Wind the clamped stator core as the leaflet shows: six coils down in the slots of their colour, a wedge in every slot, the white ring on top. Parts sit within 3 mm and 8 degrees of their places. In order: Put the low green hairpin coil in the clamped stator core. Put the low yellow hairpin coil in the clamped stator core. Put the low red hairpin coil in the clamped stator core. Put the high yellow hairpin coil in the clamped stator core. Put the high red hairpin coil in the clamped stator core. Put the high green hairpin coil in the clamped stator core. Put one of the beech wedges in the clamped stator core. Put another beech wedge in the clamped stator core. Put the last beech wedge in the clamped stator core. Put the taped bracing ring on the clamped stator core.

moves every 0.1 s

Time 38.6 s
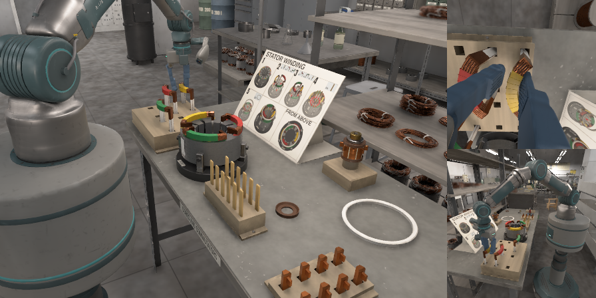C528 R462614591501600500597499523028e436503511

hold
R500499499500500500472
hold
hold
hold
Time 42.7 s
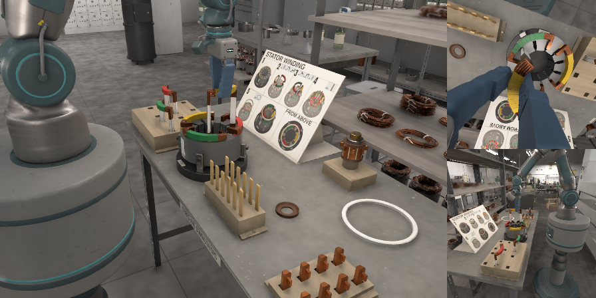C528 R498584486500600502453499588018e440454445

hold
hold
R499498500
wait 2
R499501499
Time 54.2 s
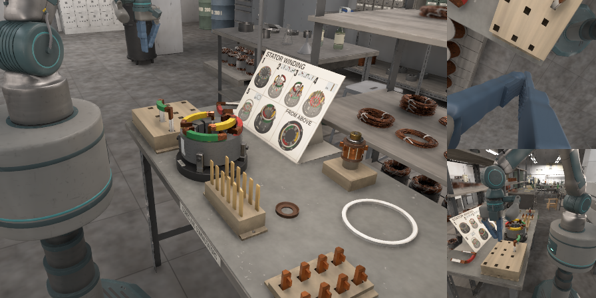C528 R428577595500600500422500437000e400462519

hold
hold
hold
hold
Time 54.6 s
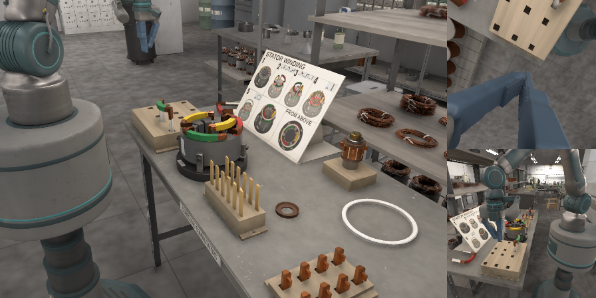C528 R427578595500600500422500437000e400462519

R512504501500502501524
R526509504499504501500
R538515506498505502500
R543517506499506503500
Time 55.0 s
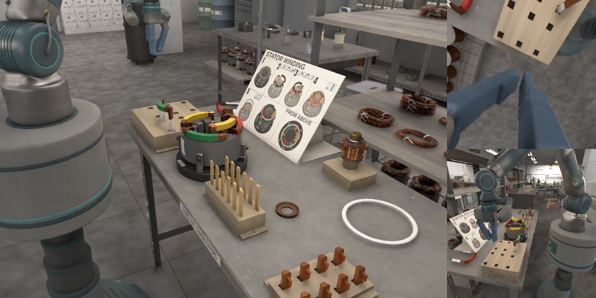C528 R437582597498600498420497441017e406466524

R545518506499507503500
R545517507499507502500
R546518508499507502500
R546518507499507502500
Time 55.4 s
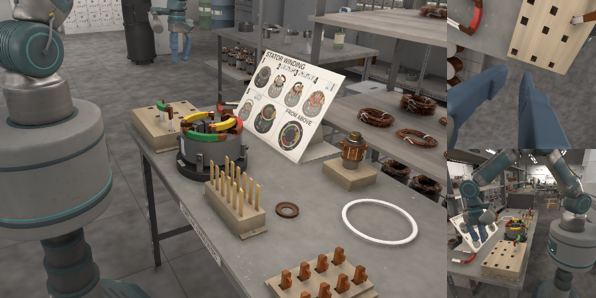C528 R457590600493600497414492450024e419477532

R546518507499506502500
R545518508499506502500
R544519508499507502500
R543521507500507502500
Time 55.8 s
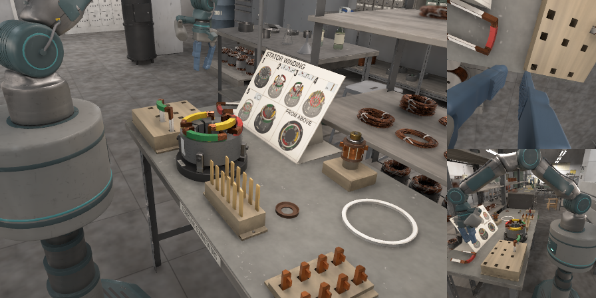C528 R477599604488599495410487459024e433493538

R538526506500506502500
R532531505500505501500
R523536505500503501500
R516538503500502500500
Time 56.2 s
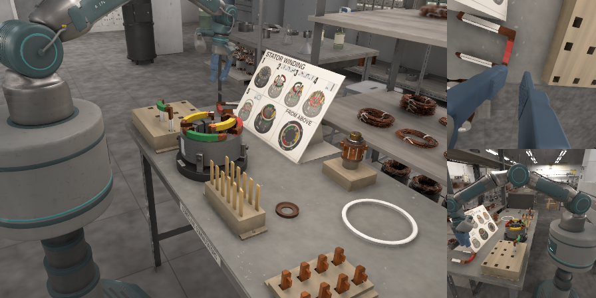C528 R492612606484599495408484465024e444512542

R508540502
R503540501
R501535500
R500527500
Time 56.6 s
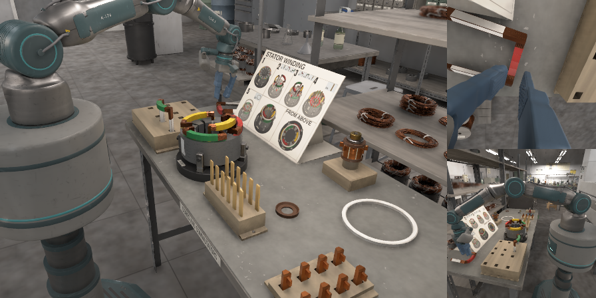C528 R494629607484599495407484466024e447526544

R499514499
hold
R499498499
hold
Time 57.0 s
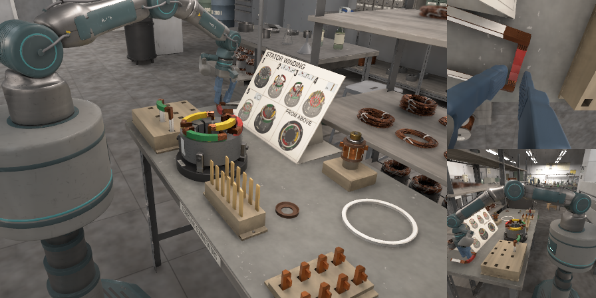C528 R494633607485599496407484466024e448528545

hold
R499499499
hold
R498499500
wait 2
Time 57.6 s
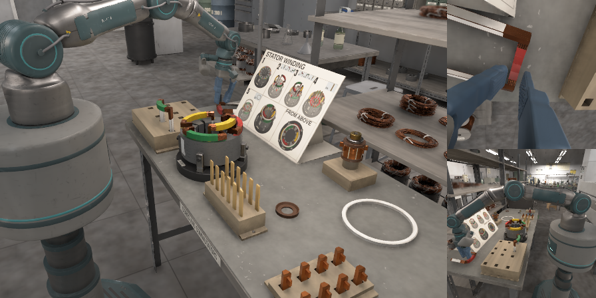C528 R494634608485599496407484466024e447528545

hold
R498506498501501501500
R498515497501501502500
R498519497
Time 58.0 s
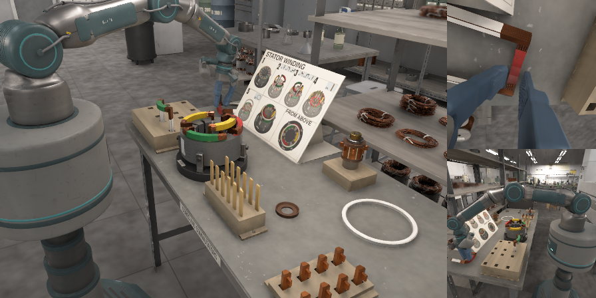C528 R494638607483598496407483467024e448531545

R498516499
R498513499
R500510499
R500506499
